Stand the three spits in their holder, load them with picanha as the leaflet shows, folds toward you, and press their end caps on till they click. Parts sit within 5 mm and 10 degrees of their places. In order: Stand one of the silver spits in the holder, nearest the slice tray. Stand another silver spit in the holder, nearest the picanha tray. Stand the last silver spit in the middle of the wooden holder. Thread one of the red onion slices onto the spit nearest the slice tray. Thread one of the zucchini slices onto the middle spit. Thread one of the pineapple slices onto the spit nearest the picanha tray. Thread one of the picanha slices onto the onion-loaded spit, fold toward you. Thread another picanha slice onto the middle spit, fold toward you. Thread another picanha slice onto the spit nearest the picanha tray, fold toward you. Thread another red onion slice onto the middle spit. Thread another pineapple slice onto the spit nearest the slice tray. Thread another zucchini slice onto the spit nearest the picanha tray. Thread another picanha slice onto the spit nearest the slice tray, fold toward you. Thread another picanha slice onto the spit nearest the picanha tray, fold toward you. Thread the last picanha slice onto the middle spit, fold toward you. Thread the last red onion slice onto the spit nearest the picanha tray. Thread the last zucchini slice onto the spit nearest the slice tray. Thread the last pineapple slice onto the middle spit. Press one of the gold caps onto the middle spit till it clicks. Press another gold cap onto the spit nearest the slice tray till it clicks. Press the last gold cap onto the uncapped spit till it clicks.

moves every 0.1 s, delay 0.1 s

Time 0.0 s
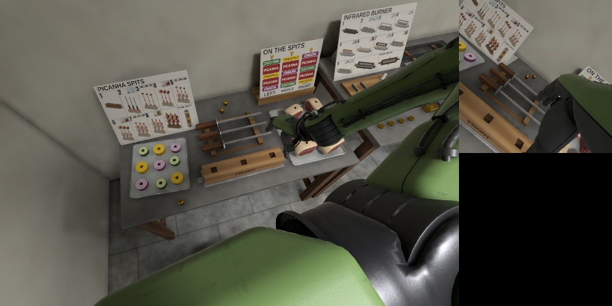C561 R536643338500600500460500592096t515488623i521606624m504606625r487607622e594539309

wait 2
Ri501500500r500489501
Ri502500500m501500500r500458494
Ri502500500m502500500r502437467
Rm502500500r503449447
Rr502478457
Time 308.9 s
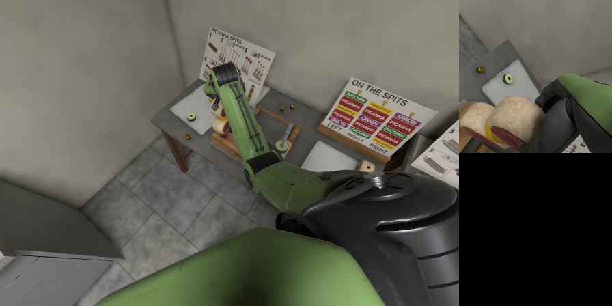C561 R488646388536589527422513561050t515513625i521578626m504578625r488577621e518620299

R500498499t500497500i500503500m500503500r500504500
Rt500496500i500504500m500504500r500505500
Rt500492500i500510500m500510500r500511500
Rt500494500
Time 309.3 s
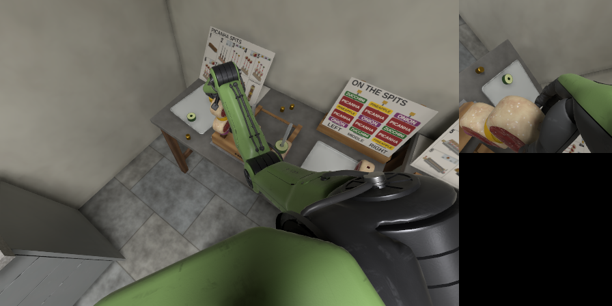C561 R488646388536589527422513561058t515509625i521582626m504582625r487582621e518620299

hold
hold
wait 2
R500498500
R501488500
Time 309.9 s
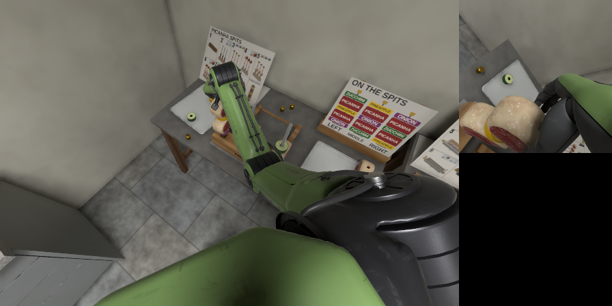C561 R488646388536589527422513561071t515504625i521589626m504589625r487590621e518620299

R501476499
R497470493502498500500
R492469485504494500500
R485475468507488500500
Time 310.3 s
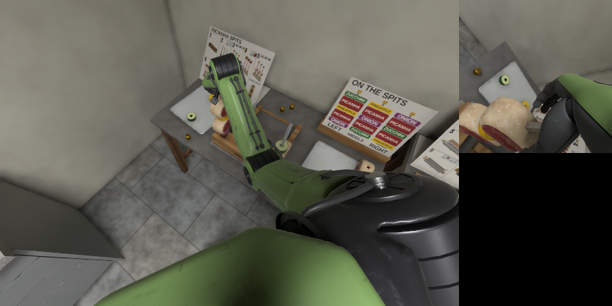C561 R487637386536589528421512561071t515504625i521589626m504589625r487590621e518619300

R482480455511483500500
R486484455511485500500
R492486465508489500500
R497492481504494500500
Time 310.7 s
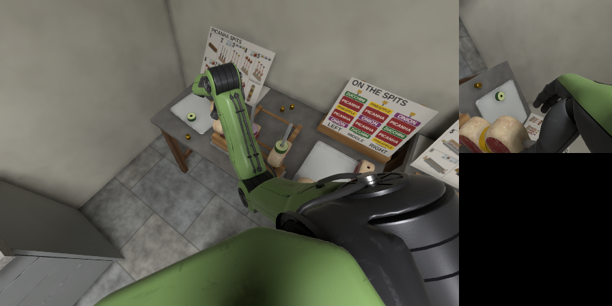C561 R481627371528584547411505545071t515504625i521589626m504589625r487590621e514626287

hold
hold
R500501501500500500500
hold
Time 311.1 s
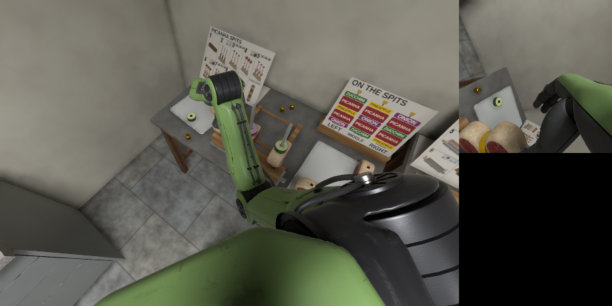C561 R480625366526582552408503540071t515504625i521589626m504589625r487590621e513628282

B500500503
B500500512
B500500525
R498500500 B500500538
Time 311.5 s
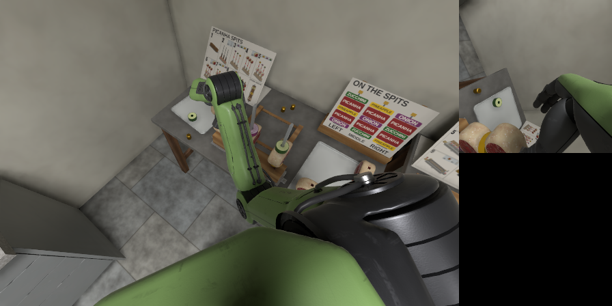C561 R480625366526581552408503540071t515504625i521589626m504589625r487590621e513628283

B500500549
B500500559
R499500500 B500500567
B500500572
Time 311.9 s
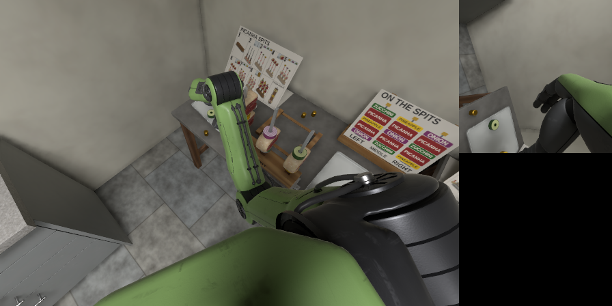C561 R480625366525582552408503540071t515504625i521589626m504589625r487590621e513628282

R499500500 B500500575
B500500575
B500500573
B500500569
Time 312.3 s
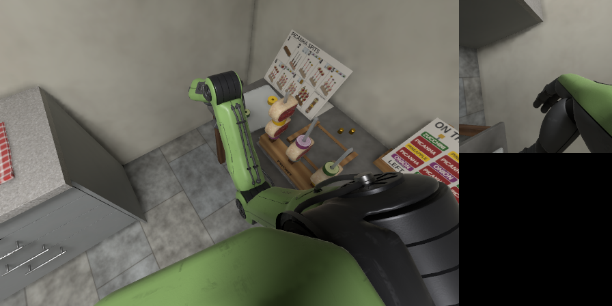C561 R479625366525582552408503540071t515504625i521589626m504589625r487590621e513628282

B500500563
B500500555
B500500545
B500500533
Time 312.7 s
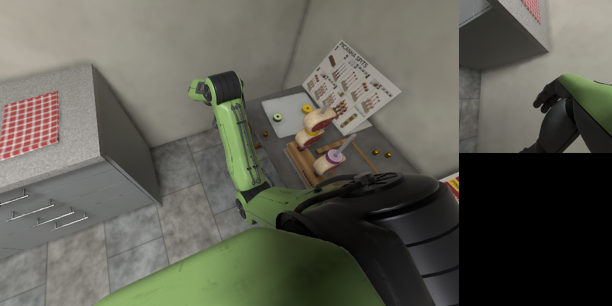C561 R480625366525582552408503540071t515504625i521589626m504589625r487590621e513628282

R501500500 B500500519
B500500507
R502500499
R501500499
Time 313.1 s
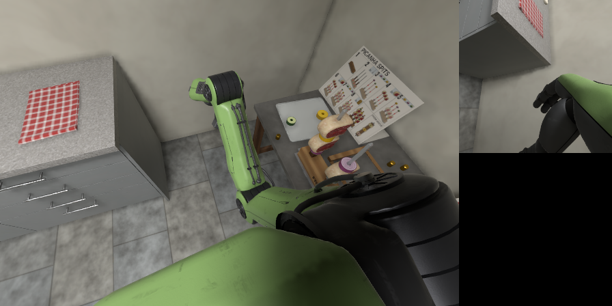C561 R480625367526582552408503540071t515504625i521589626m504589625r487590621e514628283

hold
hold
R508509495496504501500
R519519488492509501500
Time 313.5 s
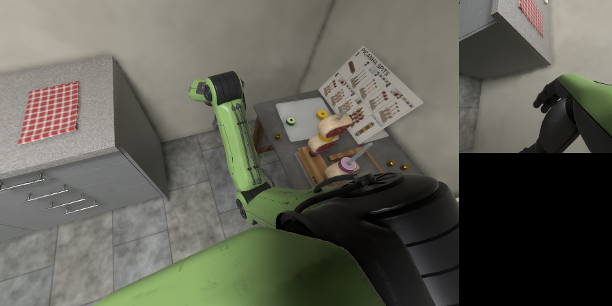C561 R480625366526582552408503540071t515504625i521589626m504589625r487590621e514628282

R529528481489513501500
R534534475487516501500
R537538471485519501500
R538538469485520500500
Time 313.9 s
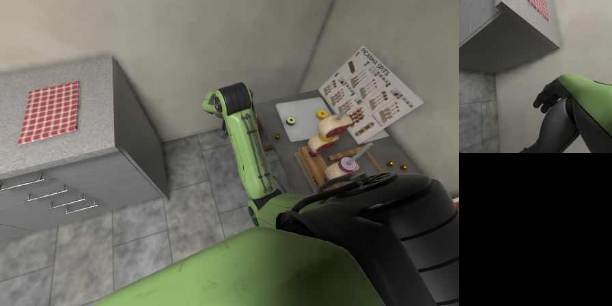C561 R491637358532589533417509555071t515504625i521590626m504589625r487590621e523631277

R538537469486520499500
R538536468487520498500
R539534466487520497500
R539533464488521496500
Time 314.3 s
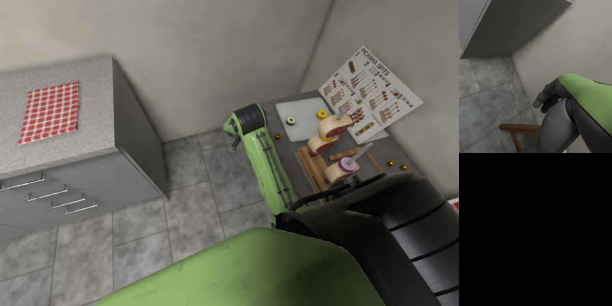C561 R508654343538592503437524574071t515504625i521590626m504589625r487590621e537634268

R540531463489521496500
R540530462490521495500
R540529462490521494500
R541527461491521493500
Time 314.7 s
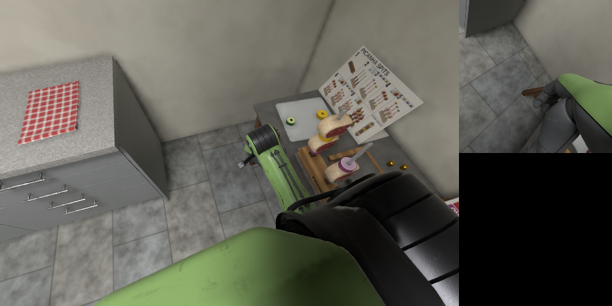C561 R526668326540588475465540585071t515504625i521590626m504589625r487590621e552634258

R541525460492522492500
R541524459493521491500
R542522458494521490500
R543520457495521489500
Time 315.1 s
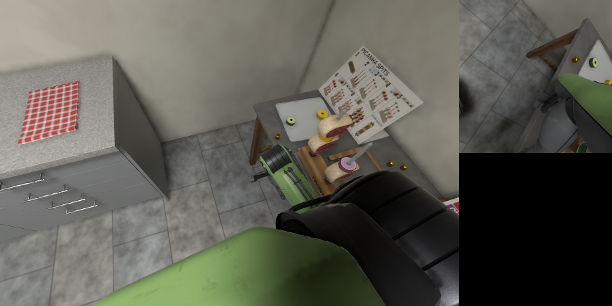C561 R543679307538579452498553585071t515504625i521590626m504589625r487590621e565630248

R543518456496520489500
R542517456498519489500
R543515456499519488500
R544513456499519487500
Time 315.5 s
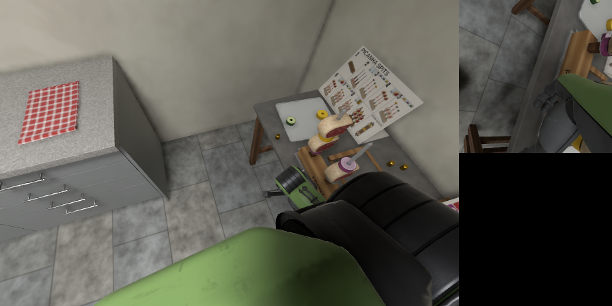C561 R562687287533570437532555577071t515504625i521590626m504589625r487590621e577623238

R545511456501518486500
R546508457502518486500
R548506459504517485500
R551505462506515485500
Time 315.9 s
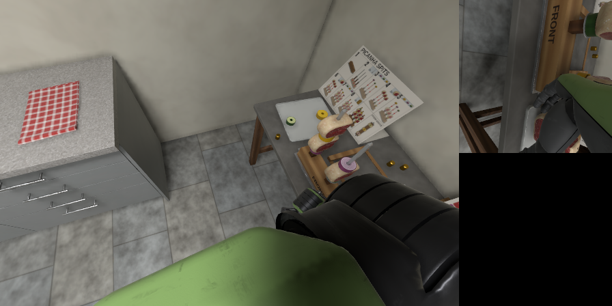C561 R581692268527564428563544564071t515504625i521590626m504589625r487590621e586614230

R555502469508513485500
R559500479510511485500
R562500489513508487500
R561500496515506489500
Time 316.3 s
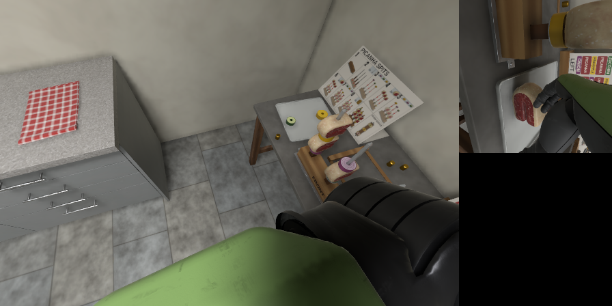C561 R605693254527567431582521553071t515504625i521590626m504589625r487590621e596603227

R552501500514504493500
R539501501511503496500
R521500501506501498500
R507498501502500499500
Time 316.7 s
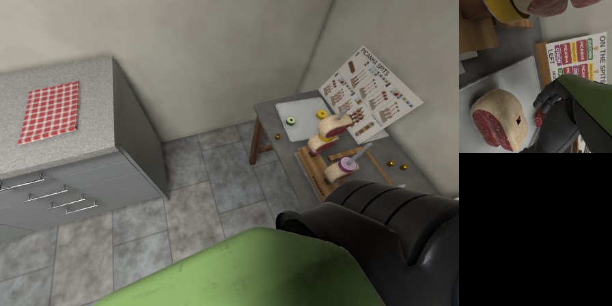C561 R627695254531576443587502549071t515504625i521590626m504589625r487590621e603595230

hold
hold
hold
hold
R499501501
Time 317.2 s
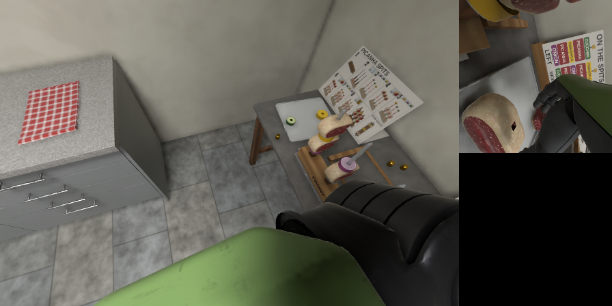C561 R629694254531577444587500548071t515504625i521590626m504589625r487590621e603594230

hold
hold
hold
R500511499500504500500
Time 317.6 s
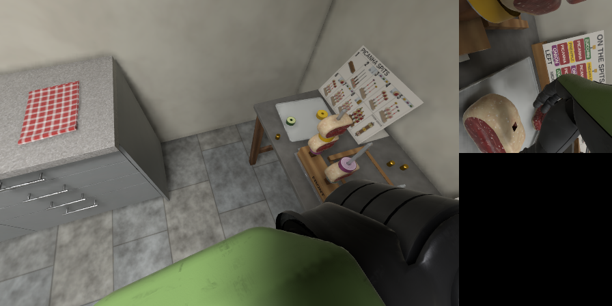C561 R629695254531577444587500548071t515504625i521590626m504589625r487590621e603594230

R499521499500507500500
R499523499500507500500
R499520500500506500500
R500518500500505500500
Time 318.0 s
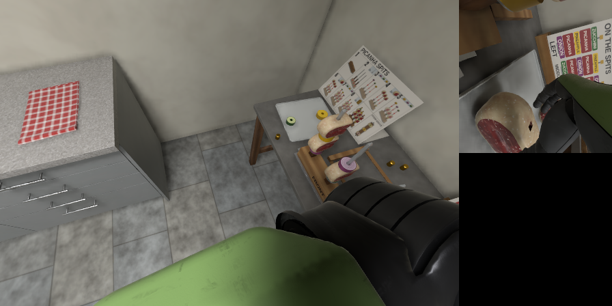C561 R629703254526577441591500540071t515504625i521590626m504589625r487590621e598602231

R500515500500505500500
R500509500
hold
hold
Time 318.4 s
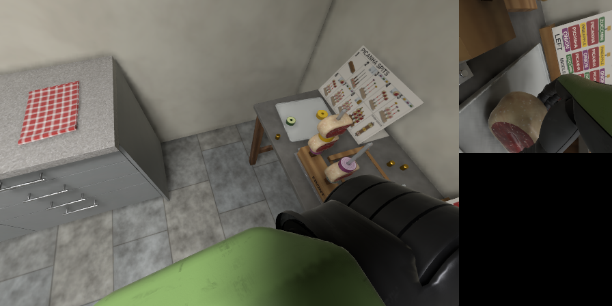C561 R629708254522577440594500535071t515504625i521590626m504589625r487590621e594608233

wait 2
Rt500503500i500497500m500496500r500495500
Rt500511500i500489500m500488500r500487500
Ri500489500m500488500
Rt500510500i500489500m500490500r500495500
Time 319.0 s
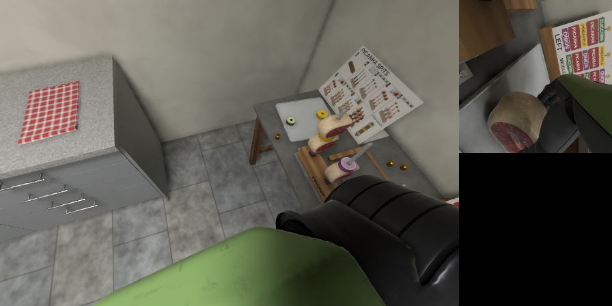C561 R629708254523577440594500535063t515507625i521586626m504585626r487584621e594608233

Rt500503500i500495500m501500500
Rt500501500i500499500m500499500r500499500
Rt500507499i500497499m500498499r500499500
Rt501512499i500494499m500496499r500498500
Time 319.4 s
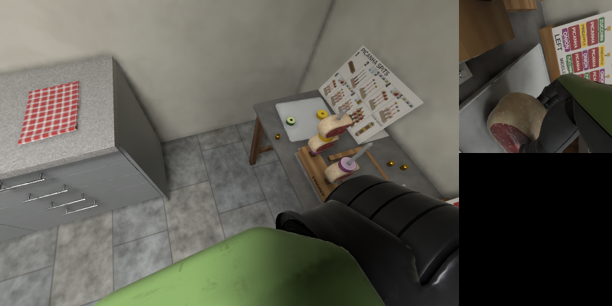C561 R629708254523577440594500535052t515512625i521579626m504579626r487578621e594608233

R500498500
R500489500500497500500t501513498i500491499m500494499r500498500
R499479500500494500500t500513498m500493499
R491477500499493501500i499491499
R480478500498494502500t498512498r500498500
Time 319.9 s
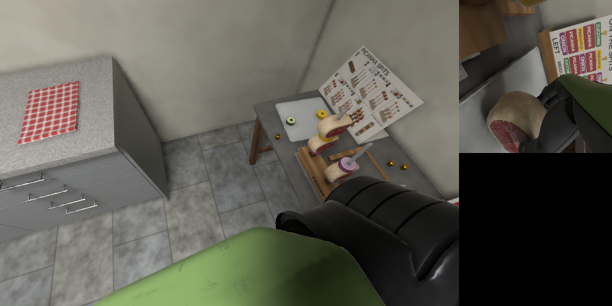C561 R629704254525577441592500540048t517515625i522578625m504578625r487577621e597604231

R462485501496495505500
R448493502493497507500
R440495507493497509500
R438492513494496510500
